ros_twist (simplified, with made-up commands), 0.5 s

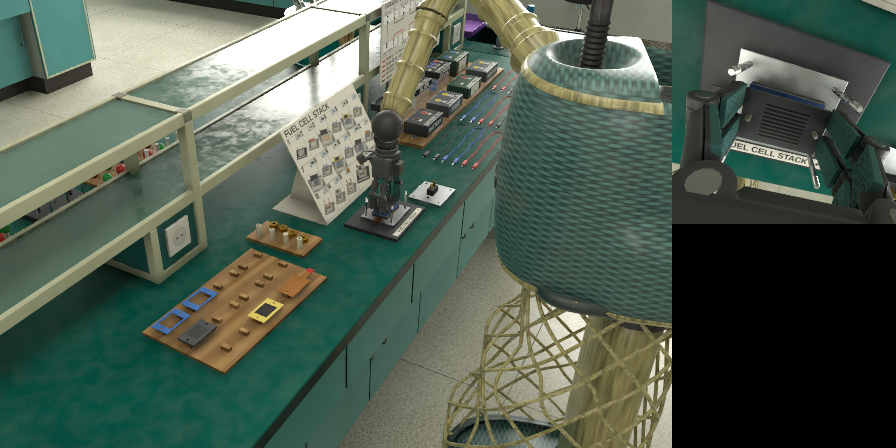R 495 -353 895, 0 0 -100, -29 -96 1, 79. Base. Camera 233 1411 1934, 19 -82 -53, -97 -22 0

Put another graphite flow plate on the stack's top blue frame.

twist: {linear: {x: 0.000, y: 0.000, z: -0.023}, angular: {x: 0.01, y: -0.01, z: 0.00}}
gripper: {position: 0.090}
cmd_vel: {linear: {x: 0.000, y: 0.000}, angular: {z: 0.000}}
